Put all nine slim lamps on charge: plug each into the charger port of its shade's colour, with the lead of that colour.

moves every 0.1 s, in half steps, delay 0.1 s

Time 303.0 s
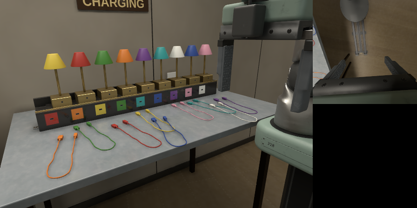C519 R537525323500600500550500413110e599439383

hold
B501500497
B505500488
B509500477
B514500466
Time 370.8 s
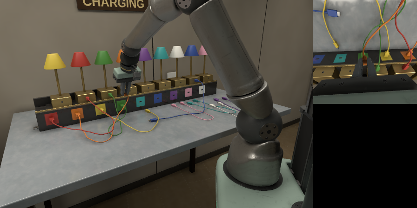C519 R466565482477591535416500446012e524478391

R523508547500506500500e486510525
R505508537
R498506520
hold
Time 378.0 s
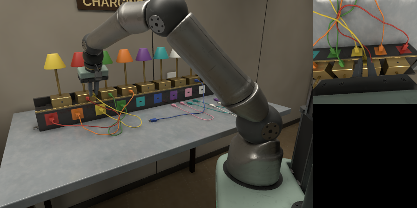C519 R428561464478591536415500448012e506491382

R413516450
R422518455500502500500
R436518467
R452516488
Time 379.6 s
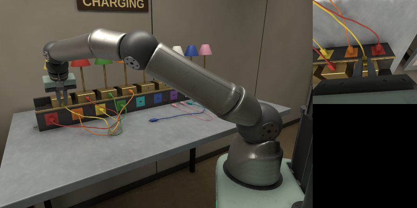C519 R400566455479591536413500450012e489511387

R492500515
R491500516
R490500518
R492500515
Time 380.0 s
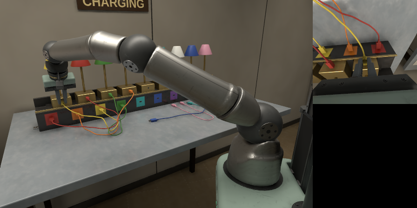C519 R399566457480591536413500450012e488513389

hold
hold
R498500506
R499500502503500503514
R500500500
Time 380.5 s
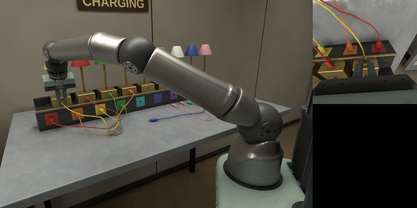C519 R399566458480591536413500450013e488513390

hold
hold
R503496500
R511480494e506490487
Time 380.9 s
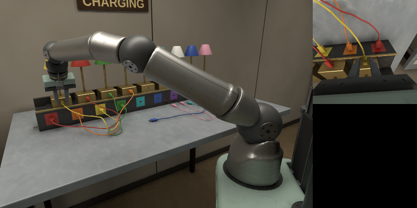C519 R399566458479591537413500450026e489512389

R521466489500498500503
R538474493500486500500
R553490504500474500500
R566500510500468500500
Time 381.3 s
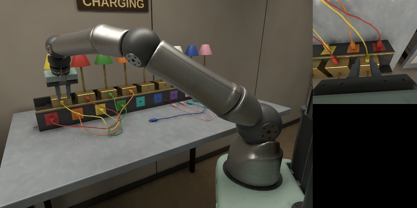C519 R405561457476591535417500444026e496502385

R571502509500466500500
R579502510500464500500
R579504510498466499500
R576506511498466499500
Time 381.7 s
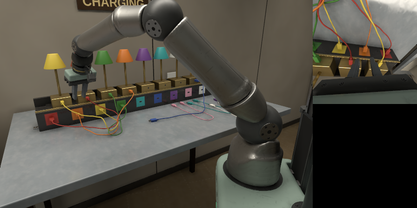C519 R419562459468590529433500426029e507490386

R573508511500466500500
R574510509500466500500
R574512509500466497500
R576510511500466497500
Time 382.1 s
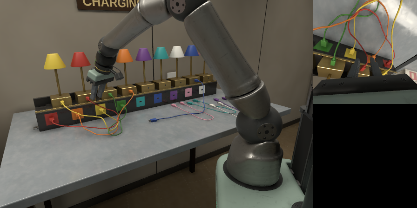C519 R438564461461590518457500410029e525478394

R574510509500466500500
R570510508500464500500
R564510509500466500500
R569516510498470499500e528490514
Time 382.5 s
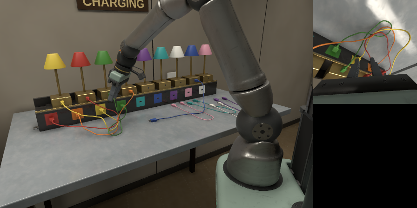C519 R453566463459591509479500402029e534475398

R576524511498472499500
R574532509500470500500
R576536511500466500500
R576538508500466500500
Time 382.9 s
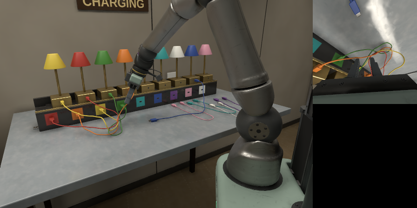C519 R469571465457590499502500400029e540473402

R579538510500466500500
R577536509500466500500
R574536509500468497500
R559528506501474498500
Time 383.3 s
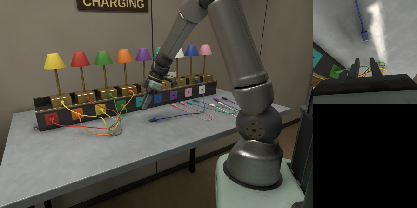C519 R486579467459590488528500404029e543474408

R539520505500482500500
R519510503500490500500
R506504502
hold
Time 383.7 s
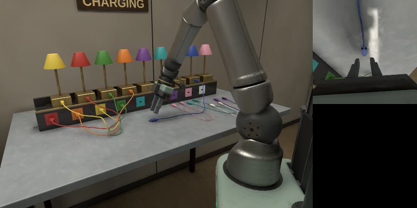C519 R495584468461590482542500409029e543475412

hold
R499520502500504500500
R499540502500506500500
R499544502
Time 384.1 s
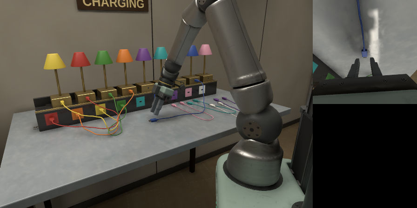C519 R495588468461591483540500408029e541476414

R500534500500502500500
R500518500
R500506500
hold
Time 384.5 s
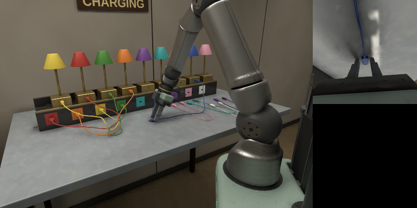C519 R495593468461591483539500408029e540477416

hold
R500500500500500500471
hold
hold
hold
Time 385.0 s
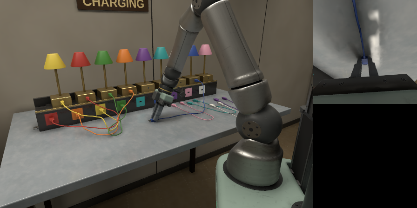C519 R495593468461591484539500408017e540477416

R502488504
R504466511
R505460518500508500500
R506474521498520499500
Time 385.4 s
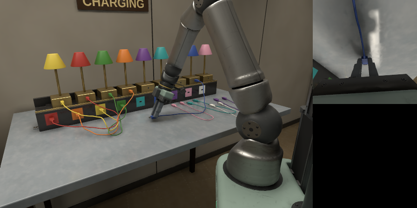C519 R496587471460591485537500407017e542476414

R504490522500530500500
R503496524500534500500
R504496525500536500500
R506496529500536500500e495498490
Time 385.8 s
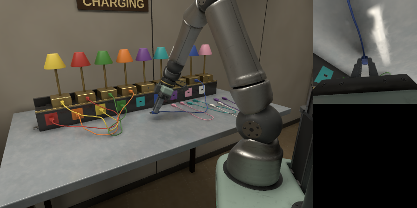C519 R497586476458591494513500401017e543475413

R508496533500536500500
R508496533501534498500
R509496535501536498500
R509496535502536501500
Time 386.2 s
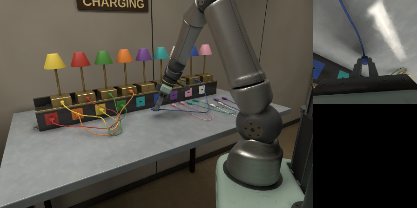C519 R499585483459591506485500401017e542475411

R508496533502536501500
R511494533500536500500
R509496535500536500500
R509496535500536500500
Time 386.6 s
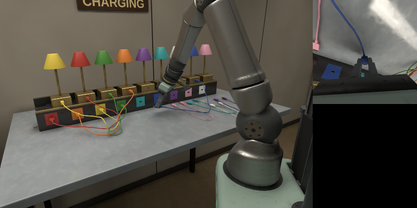C519 R500584490461591516461500408017e541475411

R509496532500534500500
R511496533500534500500
R511496533500536500500
R511496533501536498500
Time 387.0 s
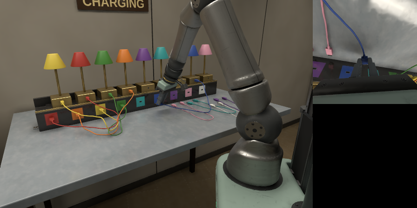C519 R503583498467591526438500422017e538476411

R510496530501536498500
R510496528500536500500
R509496524500532500500
R505498518500524500500
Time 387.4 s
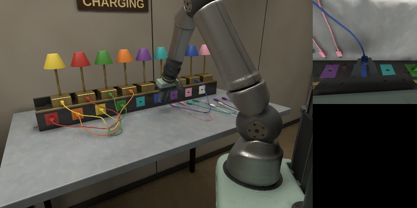C519 R505582505476591535417500444017e531479410

R500500518500516500500
R496504526
R493506523
R497504513
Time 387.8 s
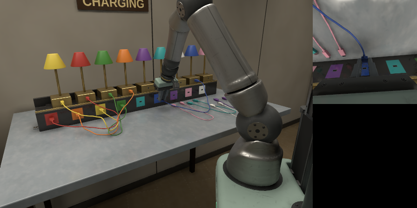C519 R505583510479591536413500450017e527481412

hold
hold
hold
R499498510e490508502
R496498520e486512509
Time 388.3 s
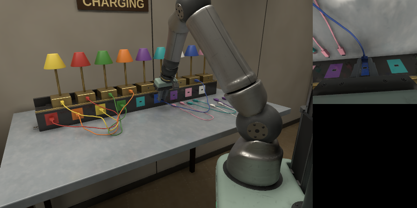C519 R504583510479591536413500450017e527482413

R491500519
R493498517
R492498515
R491500513
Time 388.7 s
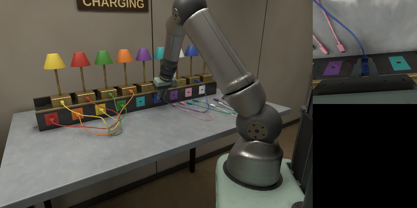C519 R503582514479591536414500450017e525484415

R490500518
R488500519
R490500518
hold
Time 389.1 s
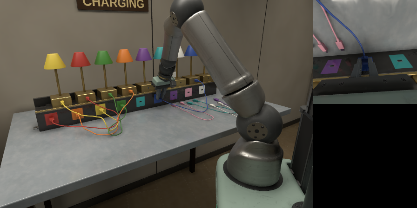C519 R502582516480592535413500450017e523486417

hold
R496500507
R499500502504500501514
hold
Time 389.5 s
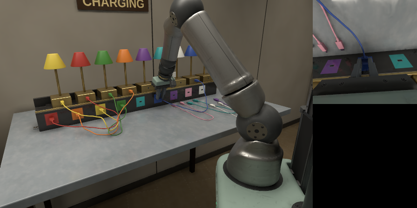C519 R502582516479591535413500450017e523486416

R500500500
R500500500502500501500
R501496498
R508482494
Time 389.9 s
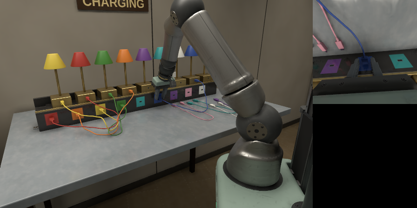C519 R502582516479591536413500450031e524485416

R519468490
R544480499500492500500
R569500513500486500500
R585510521500484500500
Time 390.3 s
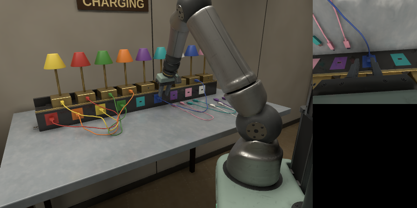C519 R509578515478591536415500447031e528482415

R587512523500484500500
R587514523500484500500e534504540
R587514523500484500500
R585514524500484500500
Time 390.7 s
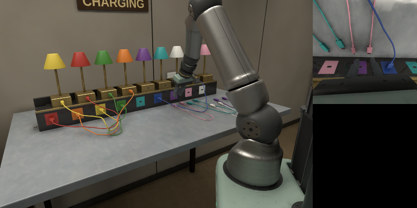C519 R531581521473591533424500435031e540481425

R581514523500484500500
R562510517500488500500
R542506510500492500500
R520504504
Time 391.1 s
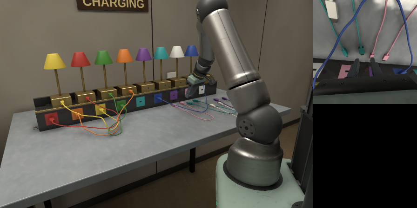C519 R545584525470591530430500428031e546483432

hold
hold
hold
R502520501500502500500
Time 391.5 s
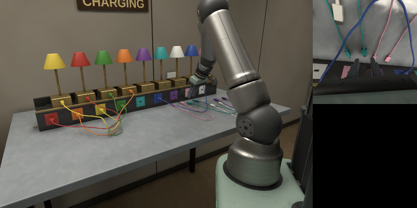C519 R546584525470591530430500428031e546484432

R502540501
R500544500
R500534500
R499520502
